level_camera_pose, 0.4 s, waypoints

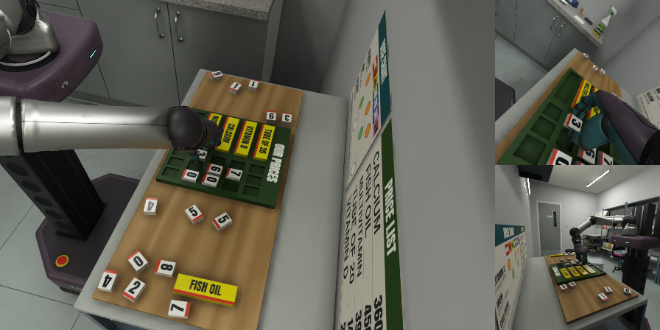R -75 639 523, 0 100 0, 23 0 97, 25, tips 15 28 124, 24 67 125, 6 68 125, -10 43 56, -22 42 51. Base. Camera 682, 6 79 61, 100 -7 0
R481660381500600500523500597025t500500500i500500500m500500500r500500500l500500500 B500500500

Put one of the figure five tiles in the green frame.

R481659381500600500523500597028t500499500i500502500m500502500r499500501l501499501
